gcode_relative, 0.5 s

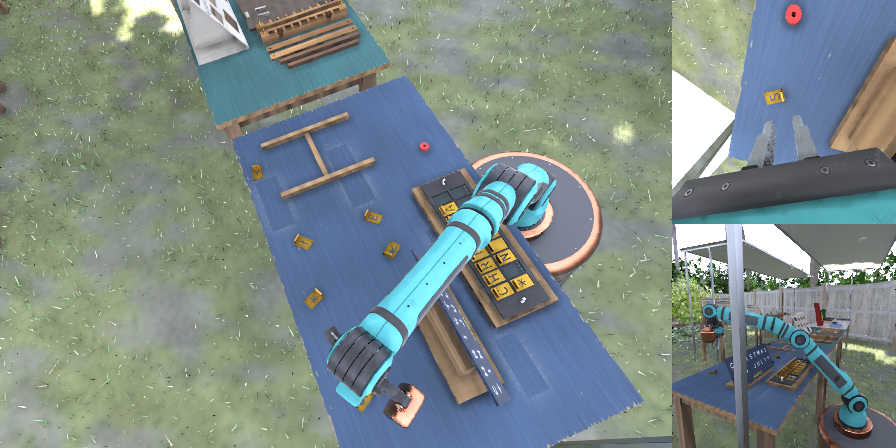R 963 205 1019, -1 0 -100, -96 -28 1, 24. Base. Camera 1014 324 1918, -22 -44 -87, -80 60 -10

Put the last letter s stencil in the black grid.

G91 G1 X0.3 Y-0.2 Z-101.8
